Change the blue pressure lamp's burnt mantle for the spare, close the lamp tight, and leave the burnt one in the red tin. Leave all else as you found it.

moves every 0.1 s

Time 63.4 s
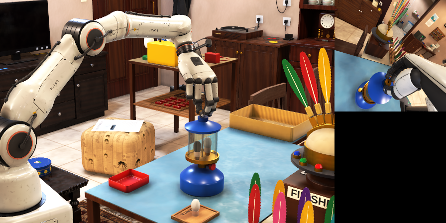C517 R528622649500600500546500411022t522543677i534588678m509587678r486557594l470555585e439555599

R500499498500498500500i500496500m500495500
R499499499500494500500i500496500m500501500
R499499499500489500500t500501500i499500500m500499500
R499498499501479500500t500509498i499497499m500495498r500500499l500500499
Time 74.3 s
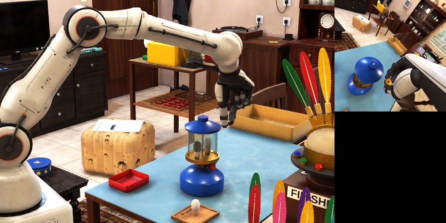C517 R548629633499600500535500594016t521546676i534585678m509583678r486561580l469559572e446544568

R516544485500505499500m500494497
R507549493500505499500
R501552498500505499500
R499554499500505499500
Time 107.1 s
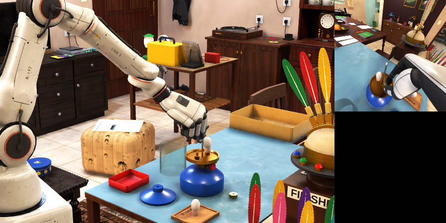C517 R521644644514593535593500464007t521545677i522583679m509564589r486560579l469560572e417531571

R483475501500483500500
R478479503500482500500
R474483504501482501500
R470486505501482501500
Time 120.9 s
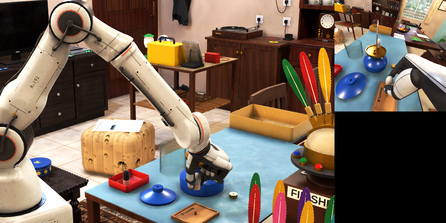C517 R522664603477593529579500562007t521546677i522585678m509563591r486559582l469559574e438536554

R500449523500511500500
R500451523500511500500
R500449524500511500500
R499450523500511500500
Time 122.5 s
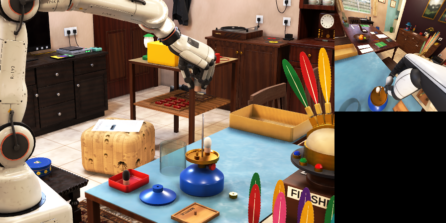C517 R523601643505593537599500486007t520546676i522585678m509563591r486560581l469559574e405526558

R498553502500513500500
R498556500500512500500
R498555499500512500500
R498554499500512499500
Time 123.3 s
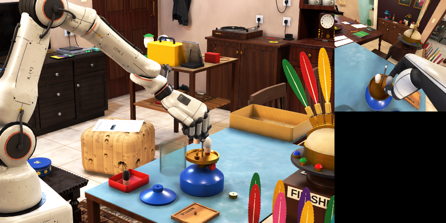C517 R523647644517593532588500453007t520546676i522585678m509563591r486560581l469559574e419532574

R499519499500503500500
R499508499
hold
hold
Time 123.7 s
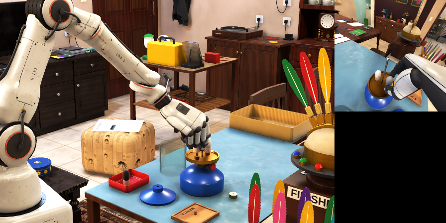C517 R523652644518593532587500451007t520546676i522585678m509563591r486560581l469559574e421533577

hold
hold
hold
R500498498
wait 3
R500500499
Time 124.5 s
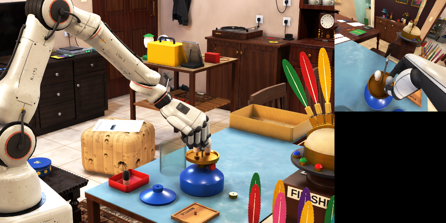C517 R523652644518593532587500451007t520546676i522585678m509563591r486560581l469559574e421533577

R501500500
R502501501
R501502500
R500503499
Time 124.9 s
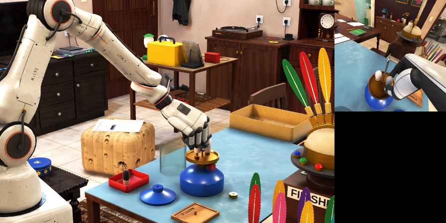C517 R524653644518593532587500451007t520546676i522585678m509563591r486560581l469559574e422534577

R499503499
R499503499
R499503499
R500503499
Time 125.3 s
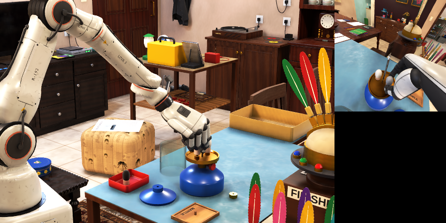C517 R524655644518593532587500451007t520546676i522585678m509563591r486560581l469559574e423534578

R500503499
R499502499
R499503499
R500503499
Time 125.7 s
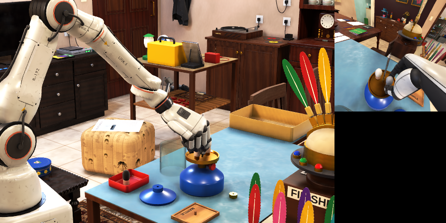C517 R524656644518593532587500451007t520546676i522585678m509563591r486560581l469559574e424535579

R500503499
R499499499
hold
hold
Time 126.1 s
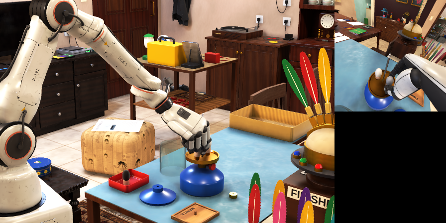C517 R524656644518593532587500451007t520546676i522585678m509563591r486560581l469559574e423535579

hold
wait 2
R500499499t500503499i501496499
Rt501500500i500499500
Rt500499500i500501500
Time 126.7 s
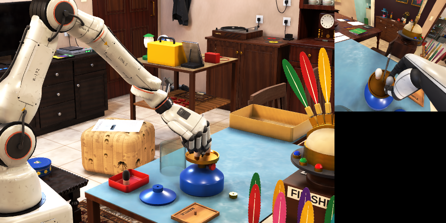C517 R524656644518593532587500451008t520545676i523585678m509563591r486560581l469559574e424535579

R500499499501499500500t500499500i500502500
Rt500498500i500502500
R499498497500499499500t500497500i499503500
R496494493500500499500t501492500i499509500m500500503r500498503l500499502
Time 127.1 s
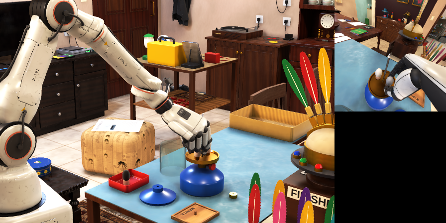C517 R524656644518593533588500452012t520542676i522588678m509563591r486560581l469559574e423535578

R493489488500501500500t501492500i499511500m500501506r500498506l501496504
R491479485500502500500m500500507r500499505l501497505
R492470485m499501506r500500503l501498504
R494468489499498501500m499497506r500500503
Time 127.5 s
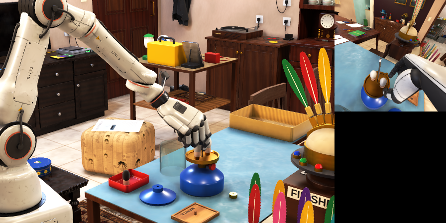C517 R521650639519593533587500451025t521535676i522598679m509563598r486558587l469555579e417530572

R496472493498494501500m500498506r500500503l501500502
R498475496498489501500m500499505r500500503l501500503
R498479499498486502500r500500503
R496483501497484502500r500500503l500500502
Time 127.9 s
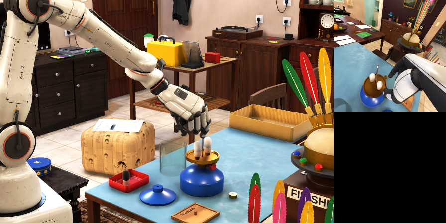C517 R519637637512594532593500464025t521534676i522599679m509561605r486558591l470555583e411528565

R494487502497483501500r500499502l500501502
R491491503497483501500r500499502
R488495504497483501500
R485500506497482500500
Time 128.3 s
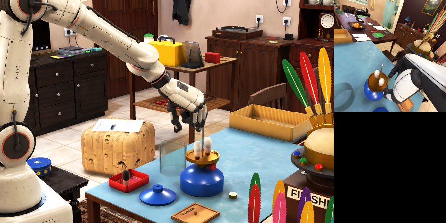C517 R516633638504596529599500486025t521534676i522599679m509561605r486557594l470556584e408527561

R483504506498482500500
R481508507498483500500
R480510508497483500500
R481511510497482500500
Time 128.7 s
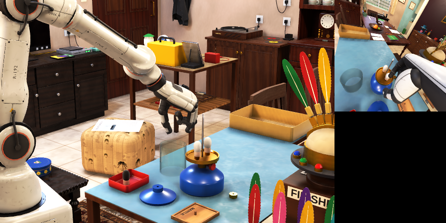C517 R506637642496597524599500516025t521534676i522599679m509561605r486557594l470556585e406526559

R483512511497482500500
R485512512497483500500
R488511514498483499500
R491510517498482499500
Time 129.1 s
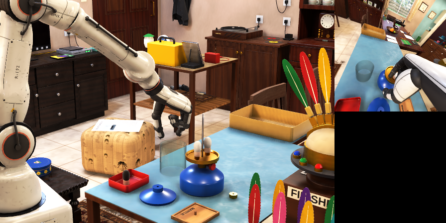C517 R500642647492598517591500542025t521534676i522599679m509561605r486557594l470556585e409527562

R493509519498482499500
R496509522498483499500
R499509523498483499500
R501509524499483498500
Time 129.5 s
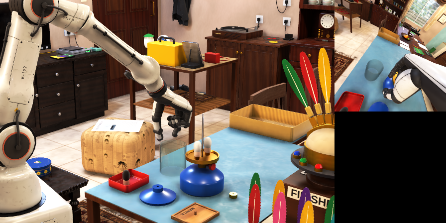C517 R498646656491599510576500564025t521534676i522599679m509561605r486557594l470556585e415529567

R502508525499482498500
R503508526499482498500
R504508526499483498500
R503508525499483498500
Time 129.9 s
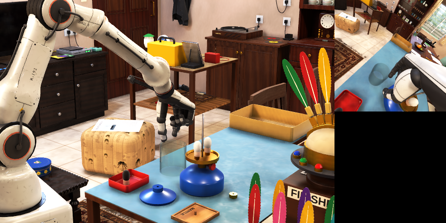C517 R500650667493600504556500583025t521534676i522599679m509561605r486557594l470556585e424534576

R503507525500483498500
R503508526500483497500
R503508525500483497500
R502508524500483497500
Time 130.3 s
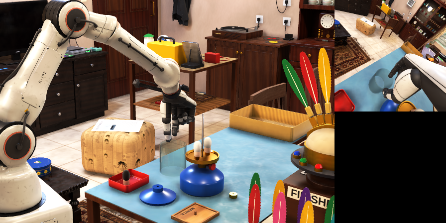C517 R502654678496600501533500594025t521534676i522599679m509561605r486557594l470556585e432540584

R503507521500485498500
R502505516501488499500
R501503510501492499500
R500501505
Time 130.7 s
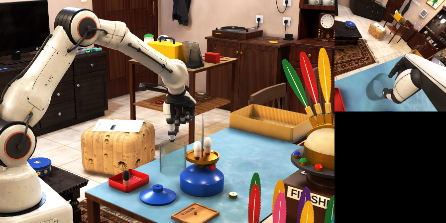C517 R503656686499600500514500599025t521534676i522599679m509561605r486557594l470556585e437546589

hold
hold
hold
Rt501499500i500502500m500500501
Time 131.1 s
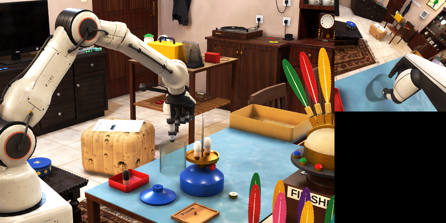C517 R503657686499600500514500599025t521534676i522599679m509561605r486557594l470556585e437546590

Rt500488502i501514502m499501512
Rt500471503i502530502m498520548
Rt501463500i506539499m498551565
Rt501464496i506529497m499579551
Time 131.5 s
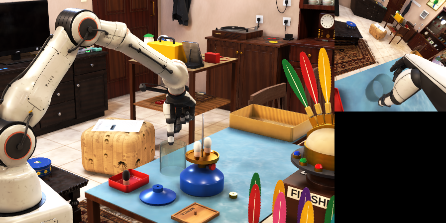C517 R503657686499600500514500599097t521500678i526638680m507598669r486557594l470556585e437546590

Ri509517497m502557520
Rm502534502
Rm502513499
Rm501507500
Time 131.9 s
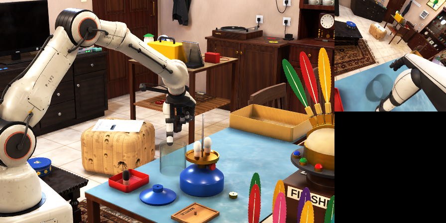C517 R503657686499600500514500599136t522484675i533647677m509648678r486557594l470556585e437546590

hold
Rm500501500
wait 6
R500500499t500504501i500499500m500499500
R500507499t500510502i500494501m500494500
R500515498i500490500m500488500
R499522498t499506500m500489500
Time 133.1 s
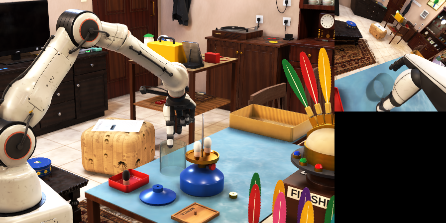C517 R503660686499600500514500599126t522493677i533638680m509642678r486557594l470556585e438548590

R499524499t499503500m500495500
R499521499t500502500m500498500
R499515498t500503500i500499500m500497500r500500499l500500499
R500507498t500501500i501500500m500499500r499500500l501500500
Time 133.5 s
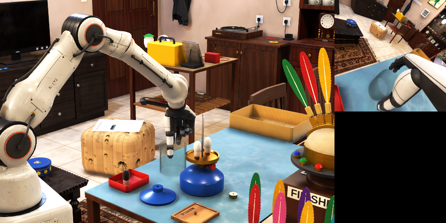C517 R503670686499600500514500599118t522497677i533636678m509636678r486557594l470556584e440551593

Rr499500500
Ri500501500r500500501l500500501
hold
Rt500502500i500497500m500497500
Rt500504500i500495500m500495500
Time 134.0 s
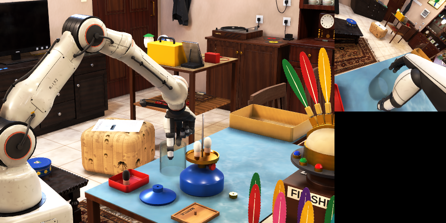C517 R503670686499600500514500599115t521498677i534634678m509634678r486557594l469556585e441551593

Rt500504500i500495500m500495500r500500499
Rt500504500i500495500m500495500
Rt500504500i500495500m500495500
Ri500495500m500495500
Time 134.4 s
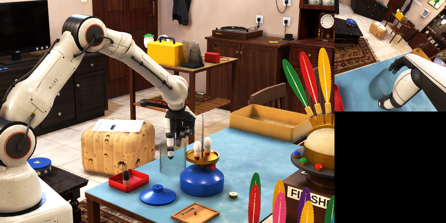C517 R503670686499600500514500599102t522504677i534627678m509627678r486557594l469556585e441551593

Rt500503500i500495500m500495500
Rt500503500i500495500m500495500
Rt500503500i500495500m500495500
Rt500501500i500499500m500499500
Rt500508500i500497500m500497499r500501497l501500497
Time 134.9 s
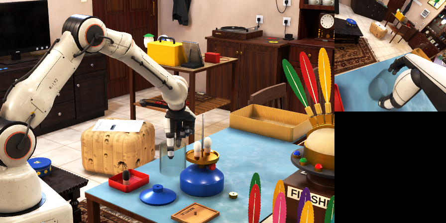C517 R503670686499600500514500599097t522505677i534623678m509623678r486557593l469556585e441551593

Rt500514500i499494500m500495499r500500496l501501496
R499497499t500515500i499493500m500494499r500500496
R500489499t501516500i499491500m500492499r500500496l501501496
R500478500m500491499r500500496
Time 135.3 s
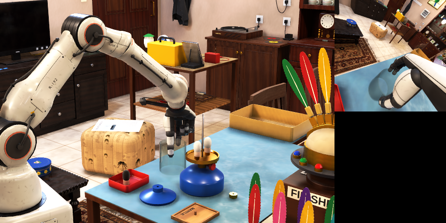C517 R503668686499600500514500599094t521507677i534623678m509623678r486557588l470557579e440550592

R500464500r500501496l501501497
R500454499500501500500r500501496l500501497
R500449499500502500500
R500447499500502500500t500516500r500501496l500501497
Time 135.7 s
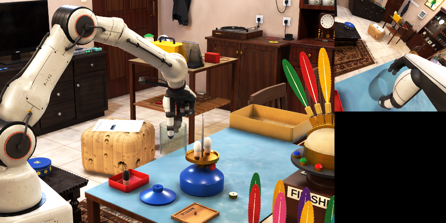C517 R503651686500600501516499599094t522507677i534623678m509622678r486558584l470558576e435544588

R501447497500502500500
R503448494500502500500r499501497l500501497
R508450487499502500500
R513454481499502501500r499502499
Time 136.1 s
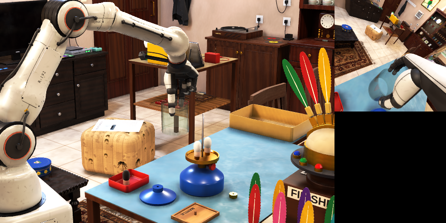C517 R506626683500600500519500598094t522507677i534623678m509622678r486559580l469559573e430539582

R517457474500502501500
R519461470500502500500
R520462469
R520463468499502500500
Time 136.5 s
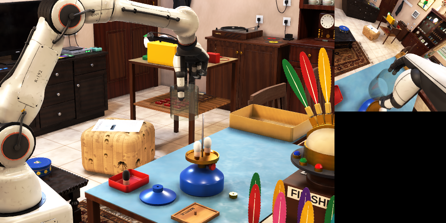C517 R514609670500600501522499598094t521507677i534623678m509622678r485560580l469559572e429536576

R521462468
R520463469500502501500
R520464470500502501500
R519467471499502500500
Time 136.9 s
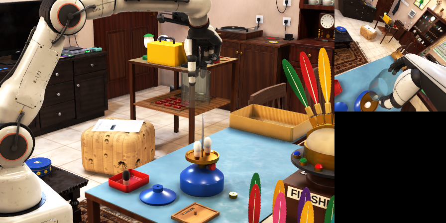C517 R523593657500600501525499597094t521507677i534623678m509622678r485560580l469559572e431535571

R517479474499502500500
R513495479499502500500
R508516487500502500500
R503532493500502500500
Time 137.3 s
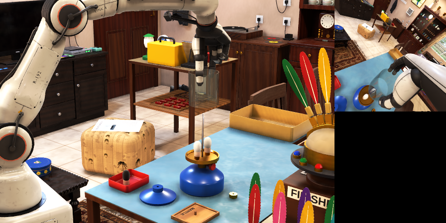C517 R528595649500600501528499596094t521507677i534623678m509622678r485560580l469559572e432536569

R500544497
R499549499499502500500
R499544499
R498538499500501499500
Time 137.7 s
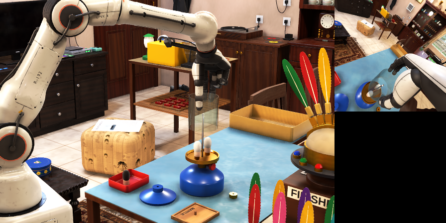C517 R529615649499600500530500595094t521507677i534623678m509622678r485560580l469559572e433536570

R499527499501501499500
R499517499
R499507499
hold
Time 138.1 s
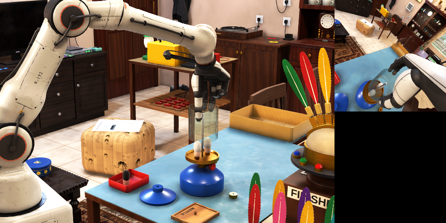C517 R529623649500600501531500595094t521507677i534623678m509622678r485560580l469559572e434537570

hold
hold
hold
R499508500
R499517500
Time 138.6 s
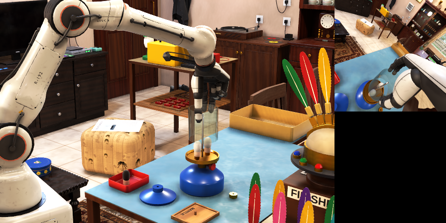C517 R528625649500600500531500595094t521507677i534623678m509622678r485560580l469559572e434537570

R499524500
R499525500
R499523499
R499518499
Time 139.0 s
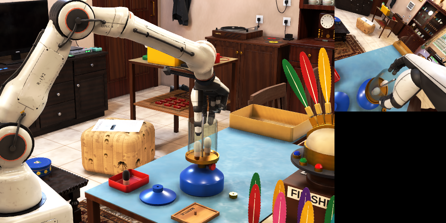C517 R528636650500600501531500595094t521507677i534623678m509622678r485560580l469559572e436538571

R499509499
hold
hold
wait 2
R499500499
